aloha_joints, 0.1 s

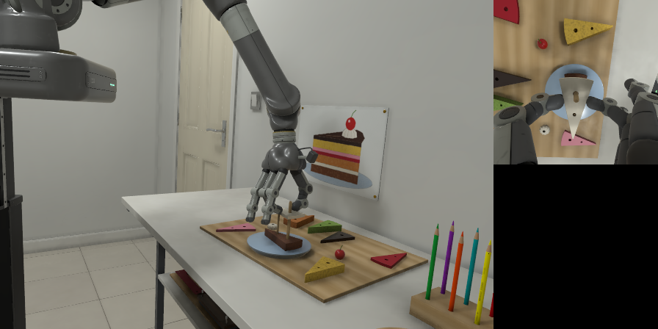R joints -43 61 -29 100 27 31 136, 590 147 114, 8 -15 -99, -85 -53 1, 36, tips 0 -32 159, 30 95 176, 0 28 160, -30 95 177. Torso joints 942. Base. Camera 403 -747 365, 8 99 -15, 100 -8 6
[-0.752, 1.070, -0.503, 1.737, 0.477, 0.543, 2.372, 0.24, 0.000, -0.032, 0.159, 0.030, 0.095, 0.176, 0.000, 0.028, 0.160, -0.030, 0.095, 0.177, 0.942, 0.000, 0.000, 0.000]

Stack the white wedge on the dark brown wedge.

[-0.748, 1.080, -0.497, 1.731, 0.483, 0.536, 2.372, 0.14, 0.000, -0.019, 0.152, 0.030, 0.095, 0.176, 0.000, 0.007, 0.150, -0.030, 0.095, 0.177, 0.942, 0.000, 0.000, 0.000]
